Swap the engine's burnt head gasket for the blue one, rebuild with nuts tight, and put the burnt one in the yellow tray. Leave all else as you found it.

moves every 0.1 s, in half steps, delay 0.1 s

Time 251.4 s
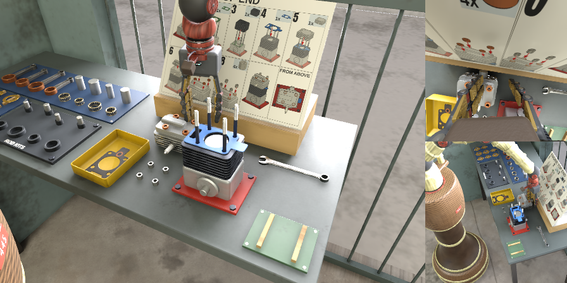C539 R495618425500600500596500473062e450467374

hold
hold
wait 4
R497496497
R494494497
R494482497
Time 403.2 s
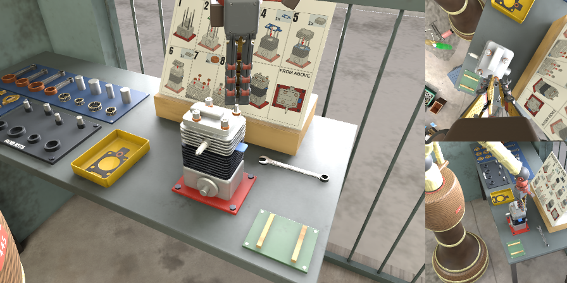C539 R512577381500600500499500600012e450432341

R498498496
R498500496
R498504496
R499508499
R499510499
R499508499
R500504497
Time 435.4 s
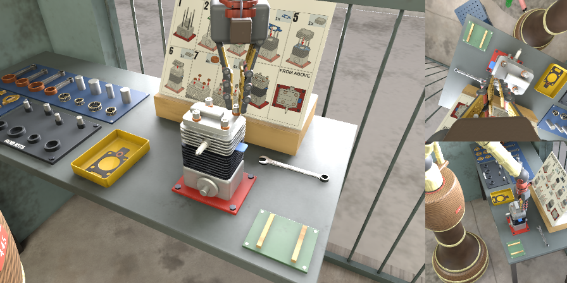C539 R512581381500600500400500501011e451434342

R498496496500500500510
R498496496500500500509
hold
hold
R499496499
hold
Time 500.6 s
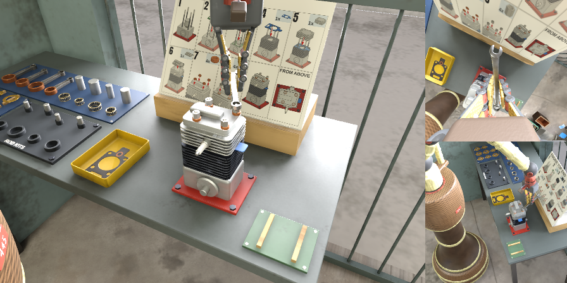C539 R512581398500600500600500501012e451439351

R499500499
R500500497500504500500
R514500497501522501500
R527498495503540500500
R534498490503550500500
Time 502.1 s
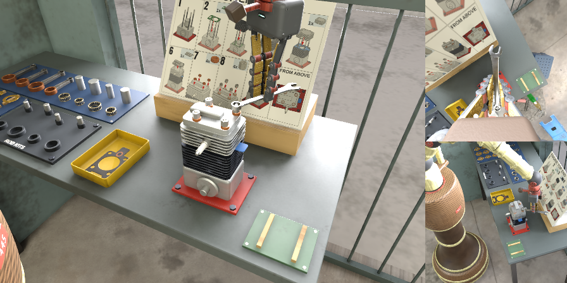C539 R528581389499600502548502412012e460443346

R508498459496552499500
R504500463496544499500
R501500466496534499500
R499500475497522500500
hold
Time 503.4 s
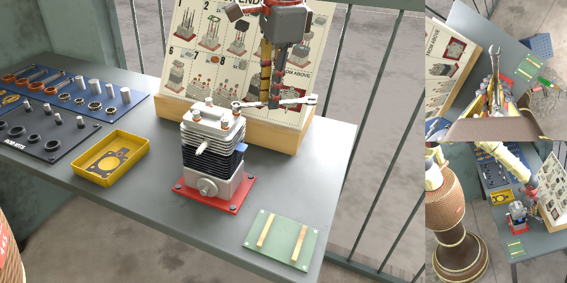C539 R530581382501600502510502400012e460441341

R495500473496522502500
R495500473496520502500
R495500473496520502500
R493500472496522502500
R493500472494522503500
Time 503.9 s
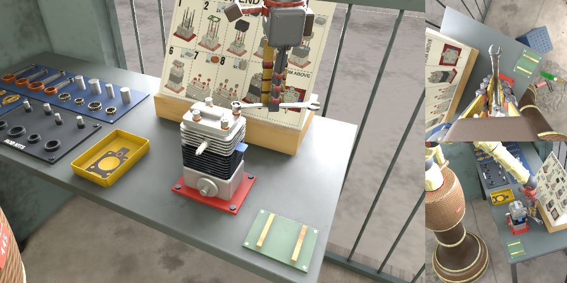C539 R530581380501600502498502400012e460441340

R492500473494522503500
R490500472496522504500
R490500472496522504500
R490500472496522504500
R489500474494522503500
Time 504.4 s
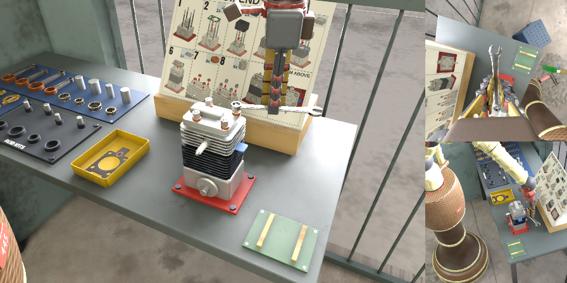C539 R530581378502600502484503401012e459440339

R488500472496522504500
R488500472496522504500
R485500472496522504500
R485500472496522504500
R485500472496522504500
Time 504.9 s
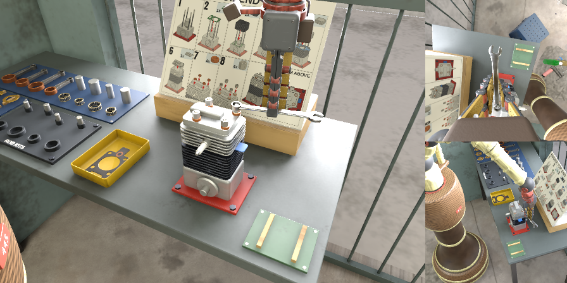C539 R529581376502600503472503404012e459438337

R483502474496522504500
R482502472495522506500
R482502472495524506500
R480502471495524506500
R479502473495524506500
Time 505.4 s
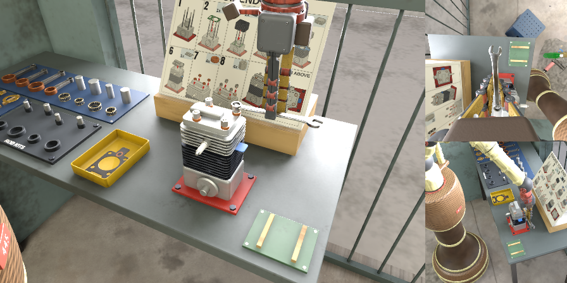C539 R528581373503600502460503409012e458437336

R479502473497524506500
R478502474497522506500
R478502474496522507500
R476502475495522506500
R476502475496524507500
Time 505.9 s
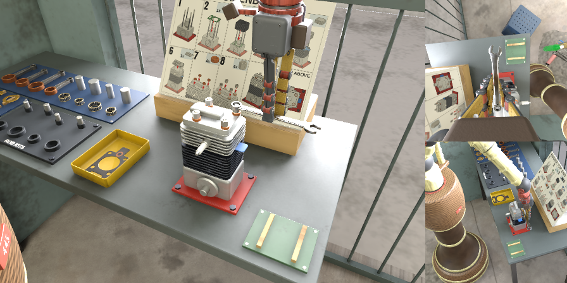C539 R527581371503600503448504415012e457436335

R476502475496524507500
R474502476496524507500
R475502477496524507500
R474502478496520507500
R477502481496516507500
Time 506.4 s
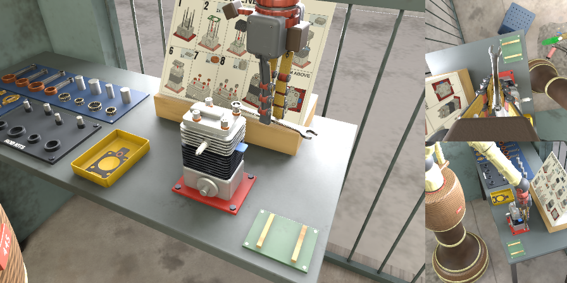C539 R526581370503600502438504422012e456435335

R477502481496514507500
R477502481496516507500
R477502481
R477502481498514509500
R475502483498514509500
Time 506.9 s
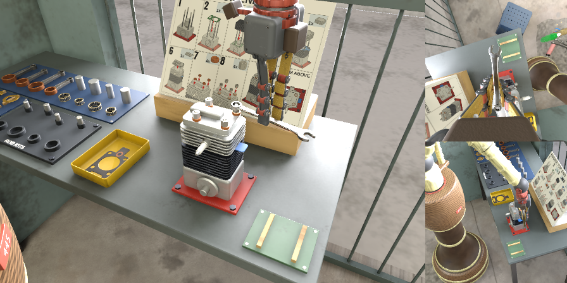C539 R526581369504600502434504425012e456435334

R475502483496516507500
R475502483496516507500
R475502483
R475502483496514507500
R475502483498516509500
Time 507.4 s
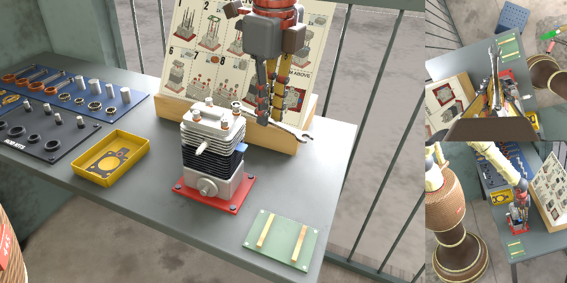C539 R525581368504600502431504428012e456434334

R475502483498516509500
R474502484498516509500
R474502484
R474502484496514507500
R474502484498516509500
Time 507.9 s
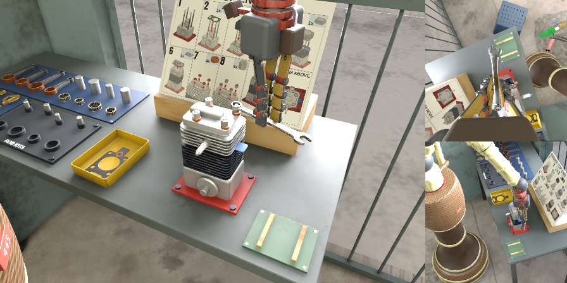C539 R525581368503600502427504431012e455434334

R472502483498516509500
R472502483498520509500
R470502483498522509500
R470502483498522509500
R471502484498518509500
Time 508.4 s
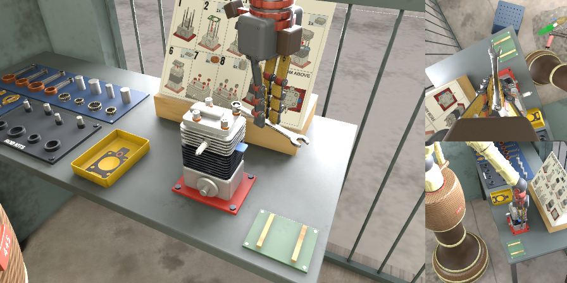C539 R524581367504600502422504437013e455433333

R473502486498516509500
R473502486
R473502486498516509500
R471502487498516509500
R470502486498520509500
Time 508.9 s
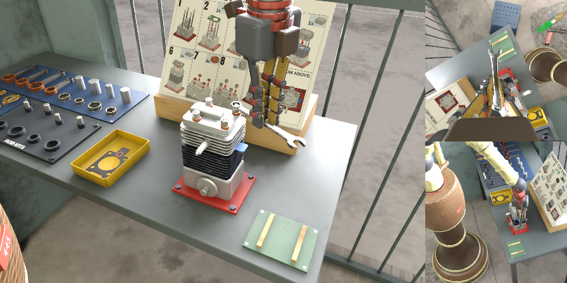C539 R523581367504600502420504440013e454433333

R467502486498524509500
R465502484498526509500
R464502486498526509500
R463502485498526509500
R460504485499528510500
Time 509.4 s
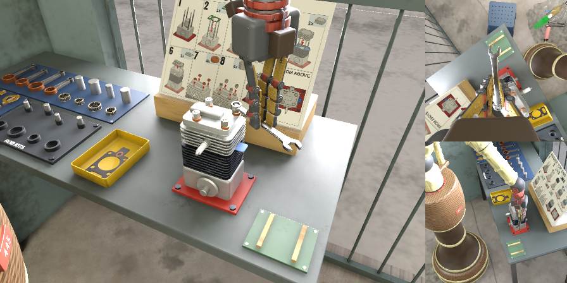C539 R522581366504600501415504448013e453432333

R496494496500496500500
hold
hold
hold
hold
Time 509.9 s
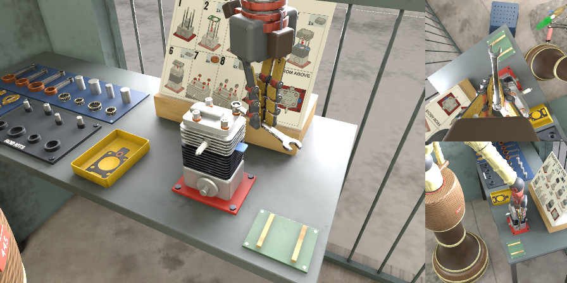C539 R522581366506600502416506446012e454433333

R499496499498500509500
R503496500495492514500
R506496503496486513500
R507496504500484506500
R504496501501488499500
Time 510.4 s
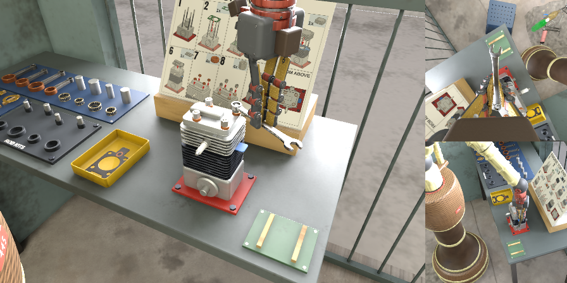C539 R523581366498600499419498441012e457436335

R501496499
hold
hold
hold
hold
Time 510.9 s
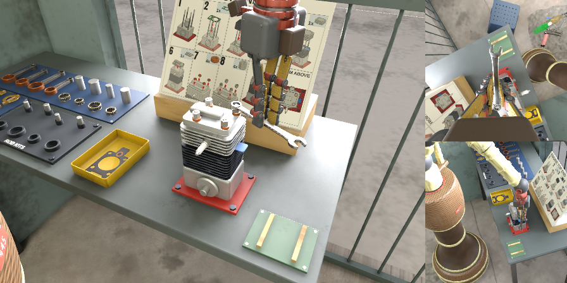C539 R523581367499600500422499437012e457436335

R500496497
R501496496500500500500
hold
hold
hold
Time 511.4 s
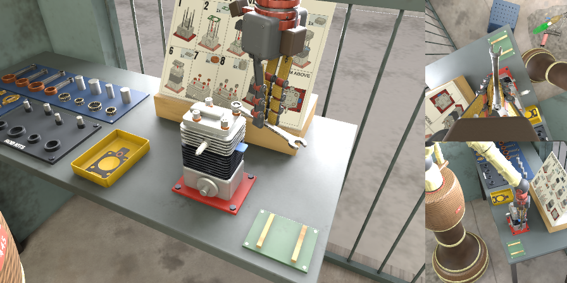C539 R524581367498600500423499437012e458436335

R500494497500500497500
R500490497501500496500
R501488496
R501488496
R503488497
R503488497
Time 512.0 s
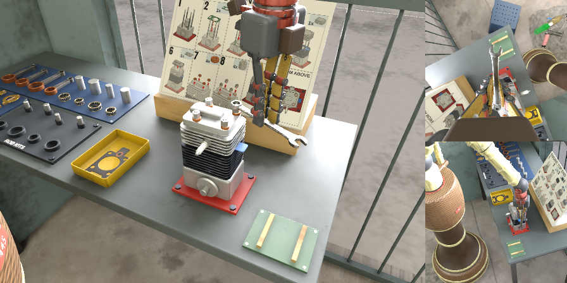C539 R523580367500600500423500436012e457435334

hold
hold
R496494499499500499500
hold
hold
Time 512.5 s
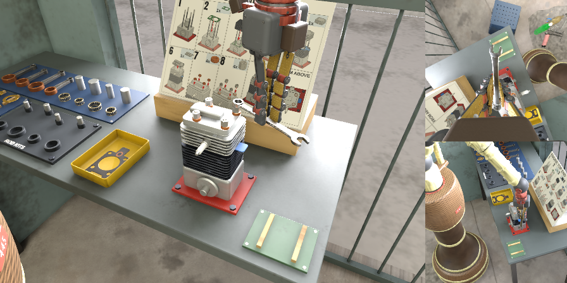C539 R524579367500600500423500437012e457435334

hold
hold
R498478496
R500462497500496500500
R500456503500472500500
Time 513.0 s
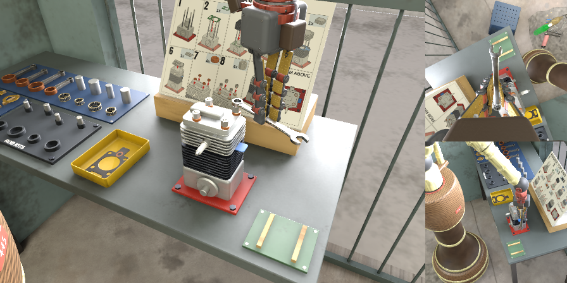C539 R524578367500600499423500437012e456434334

R496468507500440500500
R496482516500410500500
R497492519499392501500
R498500517499388501500
R499502516500398500500
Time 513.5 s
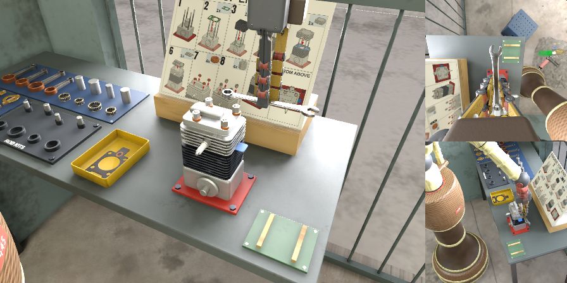C539 R524572370501600500468500405012e454431335

R499508510500430500500
R496514504500462500500
R497510500500486500500
hold
R500496497501498499500
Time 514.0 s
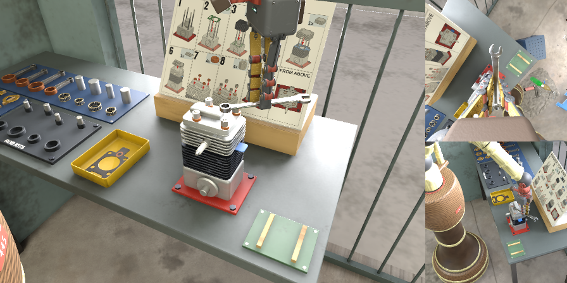C539 R524575373500600499521499402012e455434337

hold
hold
hold
hold
R497502497
R496506496
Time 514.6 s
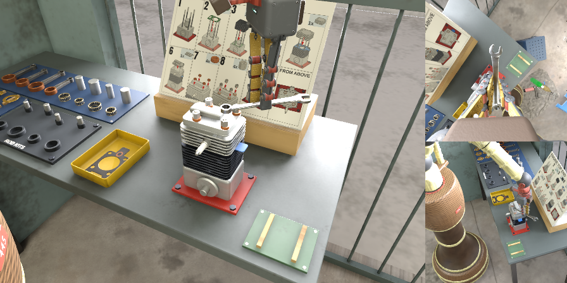C539 R524575373501600500522500402012e455434337

R496510496500498500500
R497510497
R497510497
R498508496
R498506496
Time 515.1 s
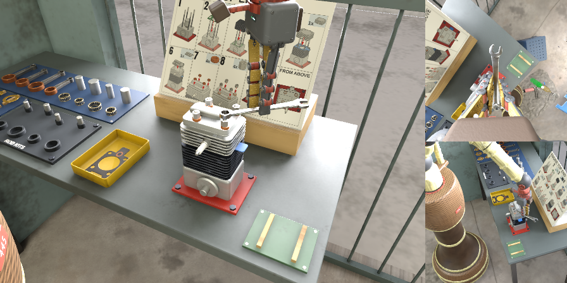C539 R523578373501600500523499403012e456435337

R498504496
R497502497
R499500499
R499502499
hold
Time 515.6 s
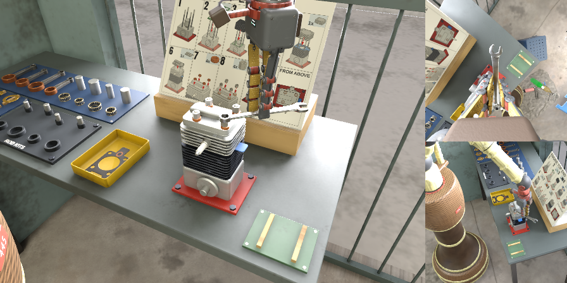C539 R523580373500600500523500403012e457436338

R499502499501500499500
hold
hold
hold
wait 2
R499500499
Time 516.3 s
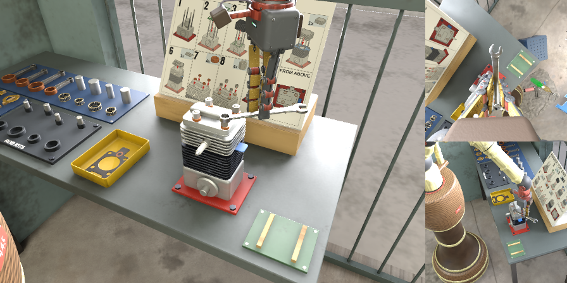C539 R523580373499600500523500403012e457437338

R497500500
R499500501
R499500499
hold
hold
hold
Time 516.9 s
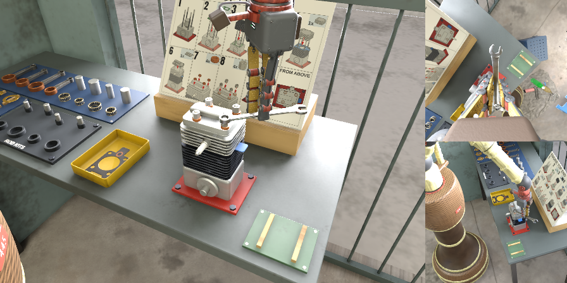C539 R523581373500600500523500403012e457437338

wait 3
R498498496
hold
R498500496
R498500496500502500500
R501500484500518500500
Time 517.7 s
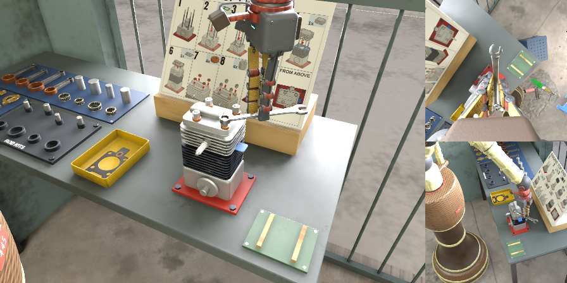C539 R523581373500600500523500403012e457437338

R502496472500536500500
R500496467500544500500
R497496468500542500500
R496496466499544501500
R493496463499548501500
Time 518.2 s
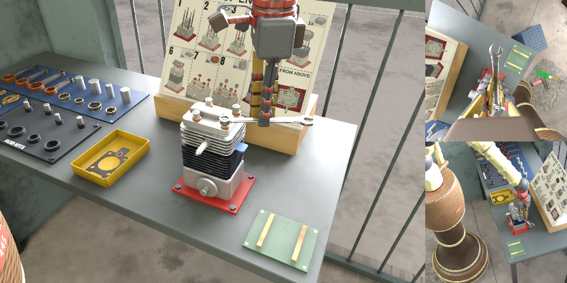C539 R524582368501600501496501400012e457436335

R489496462499552501500
R484496461499556501500
R478496458499560501500
R474496460497564503500
R469496463499564504500
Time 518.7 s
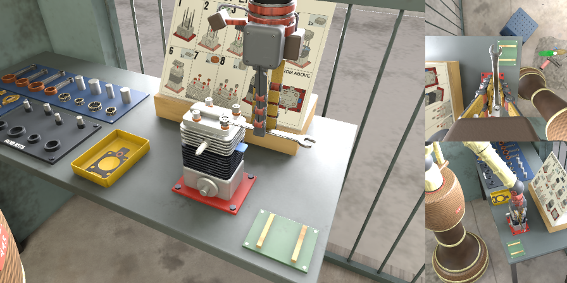C539 R522582361502600501453502412012e456433331

R465496465499564504500
R461496469499564504500
R458498472499562504500
R458498478499560504500
R457498482500556506500
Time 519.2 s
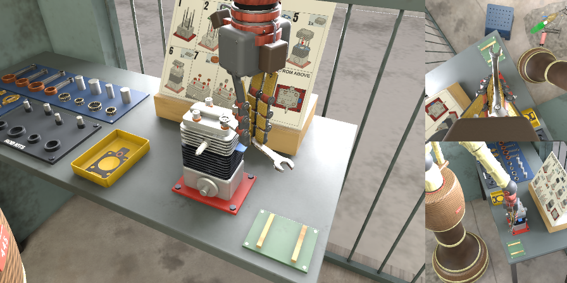C539 R516581354503600500416502446012e452430328

R458498486500550506500
R460498490500546506500
R463498493500540506500
R467498494502532507500
R474498495502520507500
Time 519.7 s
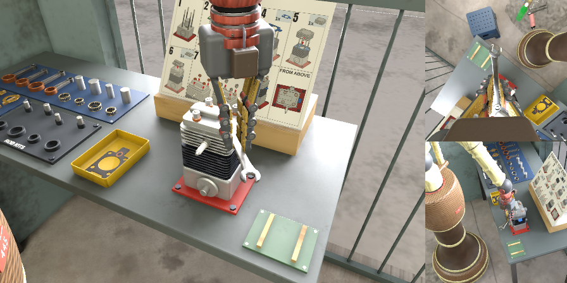C539 R510581352503600500402503482012e448427327

hold
hold
R477498498500512506500
R474498498500518506500
R472498498500522506500
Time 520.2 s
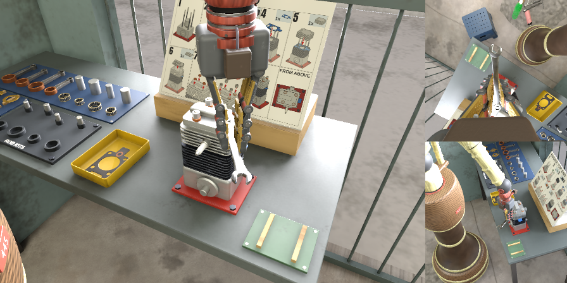C539 R508581352503600500401503489012e448427327

R472498498502522507500
R473498500502522507500
R472498501502522507500
R472498501500522506500
R472498501500522506500
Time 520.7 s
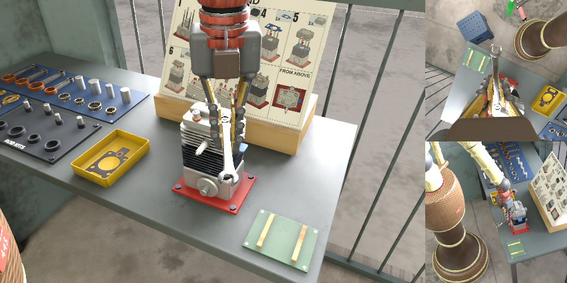C539 R506581352503600499400503502012e447426327

R473498503502520507500
R472498504503522506500
R472498504503522506500
R472498504503522506500
R472498507502522507500
